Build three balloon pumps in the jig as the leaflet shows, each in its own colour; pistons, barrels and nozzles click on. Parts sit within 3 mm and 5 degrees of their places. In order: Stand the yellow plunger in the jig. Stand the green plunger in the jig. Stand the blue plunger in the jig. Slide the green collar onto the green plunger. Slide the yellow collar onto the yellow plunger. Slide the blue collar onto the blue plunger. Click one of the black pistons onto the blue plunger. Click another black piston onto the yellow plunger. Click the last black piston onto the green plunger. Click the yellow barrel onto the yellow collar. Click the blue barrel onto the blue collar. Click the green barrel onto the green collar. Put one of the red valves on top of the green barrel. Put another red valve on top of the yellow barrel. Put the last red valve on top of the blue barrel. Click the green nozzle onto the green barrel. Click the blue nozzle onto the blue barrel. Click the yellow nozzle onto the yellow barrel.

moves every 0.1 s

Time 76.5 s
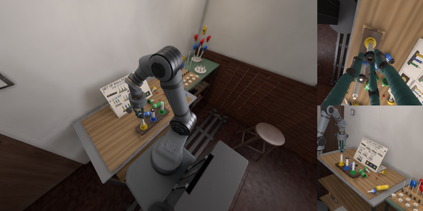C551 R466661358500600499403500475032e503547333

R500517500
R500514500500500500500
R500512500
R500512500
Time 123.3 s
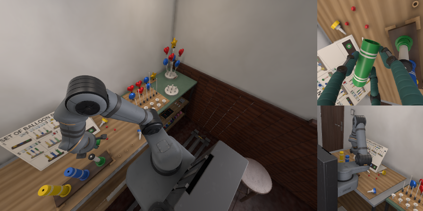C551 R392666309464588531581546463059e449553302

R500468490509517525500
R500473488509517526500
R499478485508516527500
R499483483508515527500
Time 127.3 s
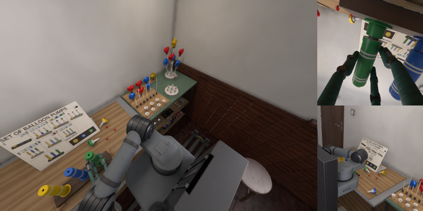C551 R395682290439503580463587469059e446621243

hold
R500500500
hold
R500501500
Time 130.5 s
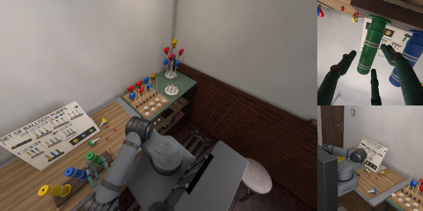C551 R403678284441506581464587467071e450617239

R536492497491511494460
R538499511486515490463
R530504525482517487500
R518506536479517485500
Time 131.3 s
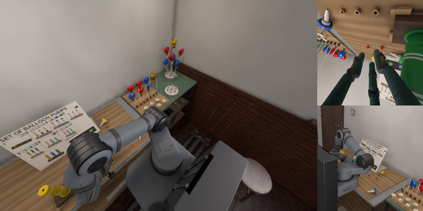C551 R415681310485568572481569430030e448581273

R485511549473496485500
R485511549473494486500
R486512547474493489500
R487512545475492491500
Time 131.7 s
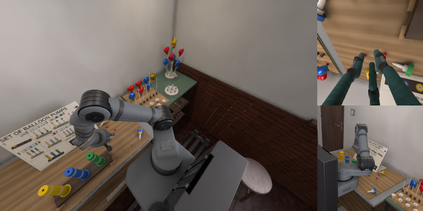C551 R409686331496592538498538408030e445569306

R489511542477492493500
R490510539480492496500
R491510536482493497500e494506550
R494509531484494498500
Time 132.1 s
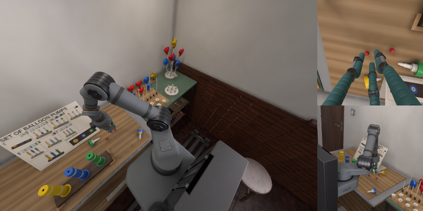C551 R405691348500600509510509401030e441569331

R496507525487494500500
R497504513493496501500
R499501504
hold
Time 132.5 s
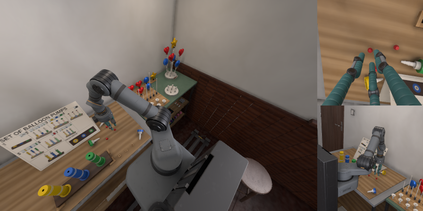C551 R404692354500600500514500401030e440573341

hold
R501510499
R501520499
R500523499
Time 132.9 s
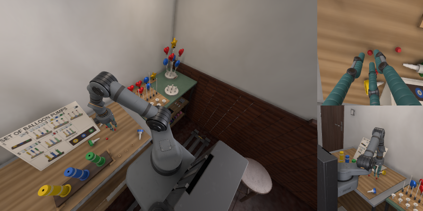C551 R404698353500600500514500401030e439575341

R500521500
R500517500
R500512500
R500506500
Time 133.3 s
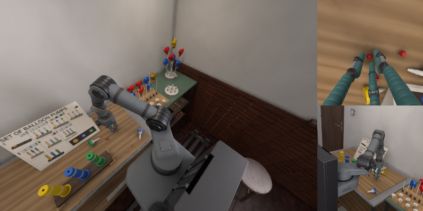C551 R404704353500600500514500401030e436581342

hold
R500500500
hold
R500500500500500500470
hold
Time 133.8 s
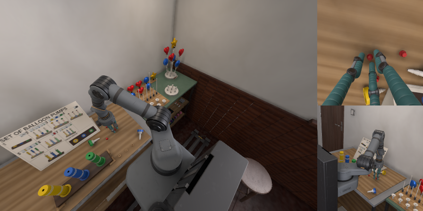C551 R404705353500600500514500401029e436581342

hold
hold
hold
hold
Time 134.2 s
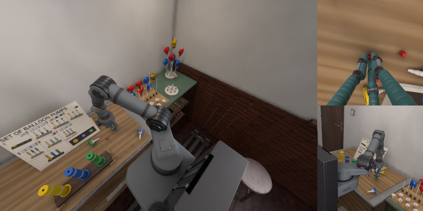C551 R404705353500600500514500401011e436581342

hold
hold
hold
hold
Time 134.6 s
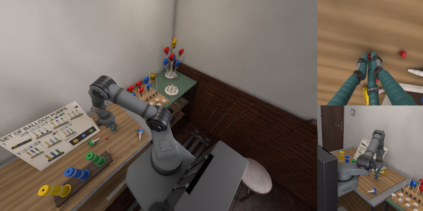C551 R404705353500600500514500401010e436581342

R500485500
R500470497
R499460486
R498457474
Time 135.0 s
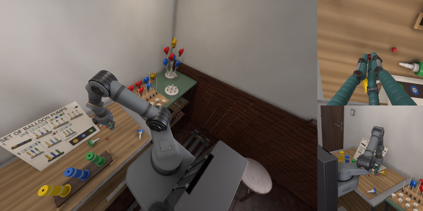C551 R404691349499600501514501401010e440573339

R496458465
R495462460
R495464458
R495465456
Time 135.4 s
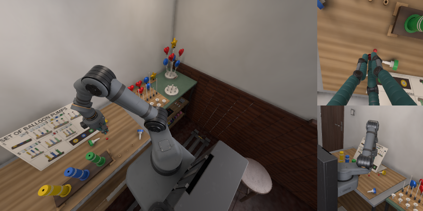C551 R402674332499600501514501401010e445561327

R495466455
R496467455
R496467455
R495469454
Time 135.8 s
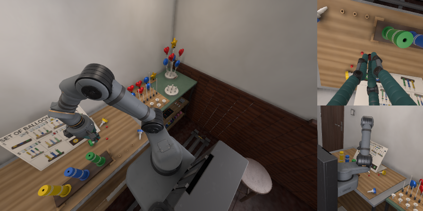C551 R400659313499600501514501401010e449553316

R495474452
R495480452
R496490459
R497498469
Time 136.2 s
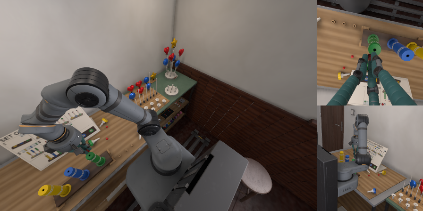C551 R398652294500600501514501401010e449550307

R499501483
hold
hold
hold
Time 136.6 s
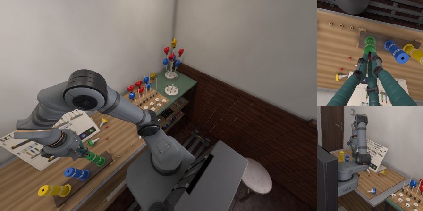C551 R397653291500600500514500401010e448551305

R500506501
R501512501
R501513500
R500511500
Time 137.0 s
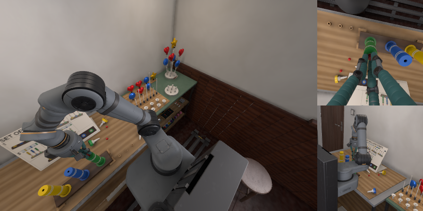C551 R398657291500600501514501401010e447552305

R500510500
R500509500
hold
R500504501
hold
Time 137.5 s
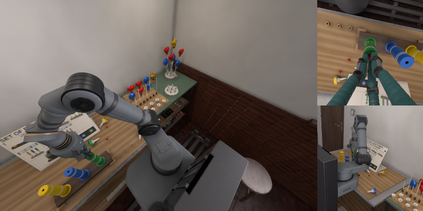C551 R397659291499600500514500401010e446552304

hold
R500503500
R500501500500500500511
hold
hold
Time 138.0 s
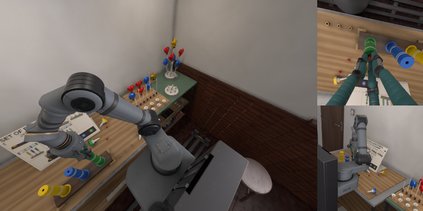C551 R398659291499600500514500401017e446552304

hold
R500498501500500500508
R499488502
R499479506
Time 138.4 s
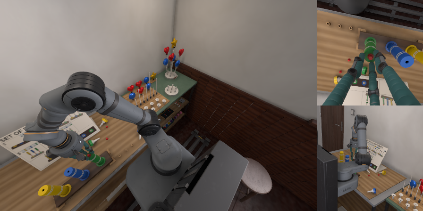C551 R398657292499600500514500401030e447552305

R498482517
R496492529
R493509538499500500500
R494525542
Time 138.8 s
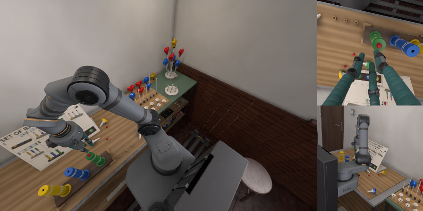C551 R396654303499600499514500401030e448551311

R495536540
R496540535
R497543532501500500500e483522517
R497544531e483527518
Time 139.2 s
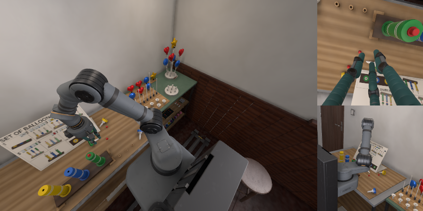C551 R395671319500600499514499401030e440560319

R497544530
R497542529
R497535524
R498525517
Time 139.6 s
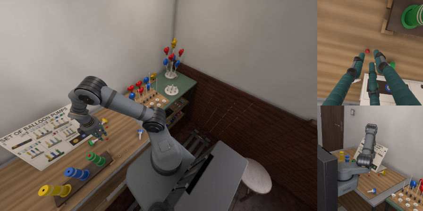C551 R394689331501600499514499401030e433572326

R500513508
hold
hold
hold
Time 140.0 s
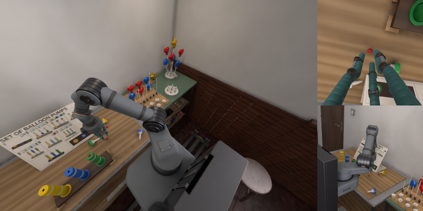C551 R394693333500600500514500401030e432574328

R500510500
R500519501
R500523500
R499521500
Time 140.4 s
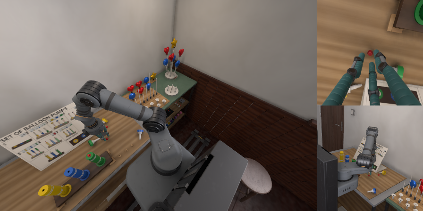C551 R394699333500600500514500401030e430578328

R500517500
R500512500
R500506500
hold
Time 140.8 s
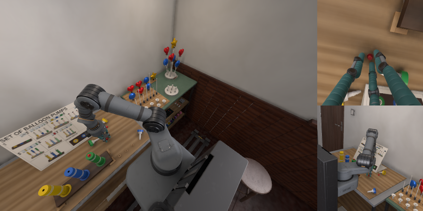C551 R394705333500600500514500401030e427582329

R500500500
hold
R500500500500500500470
hold
hold
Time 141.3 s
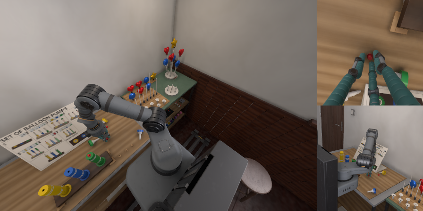C551 R394705333500600500514500401022e427582329

hold
hold
hold
hold
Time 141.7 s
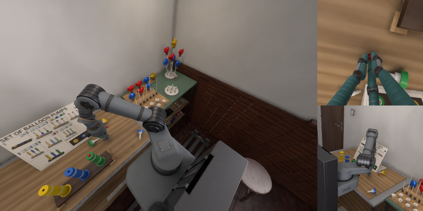C551 R394705333500600500514500401011e427582329

hold
hold
hold
R500486499
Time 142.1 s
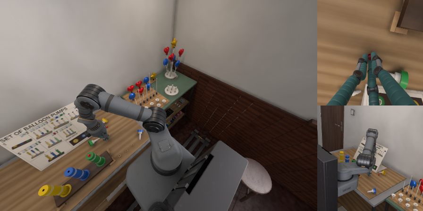C551 R394704333500600500514500401010e428582329

R499471497
R495463487
R488463476500499498500
R482466466
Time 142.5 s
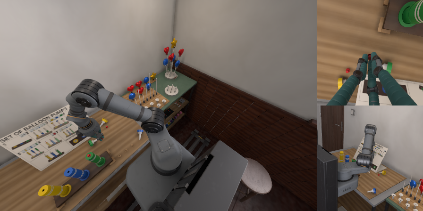C551 R390689326500600500515500401010e430573324

R479470461501500498500
R478472458
R478473457500500499500
R478474457
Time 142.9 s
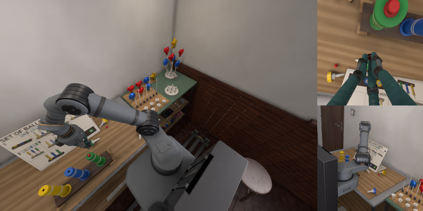C551 R380676308502600500514500401010e427568312

R478475456
R479476456
R479476455
R479475455
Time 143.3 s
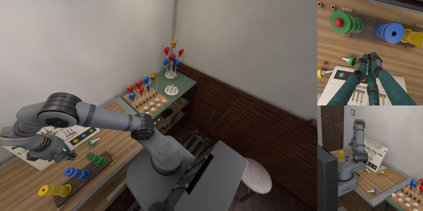C551 R371665289502600500514500401010e423567300

R481476455
R482478454500500501500
R483479453
R484483452500500502500
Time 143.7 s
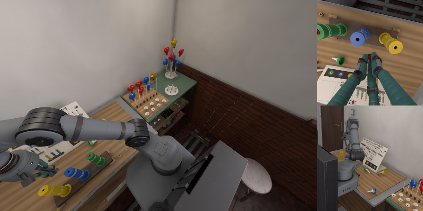C551 R363655268502600500514500401010e418568287

R485488453
R487494460
R490499471500500501500
R495501485
